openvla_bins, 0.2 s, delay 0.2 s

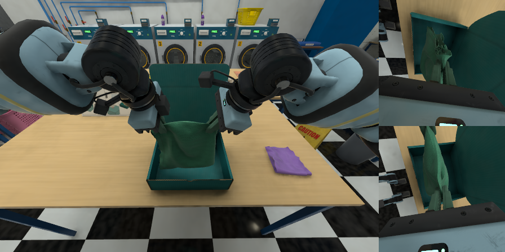R 60 3 366, -37 47 80, 0 -86 50, 7. L -78 4 369, 16 50 85, 0 -86 50, 7. Base. Head 0 42. Camera 512, 0 -74 -67

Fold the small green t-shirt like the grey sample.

130 120 142 136 128 127 15 131 120 142 135 130 126 10 128 128 128 128 128
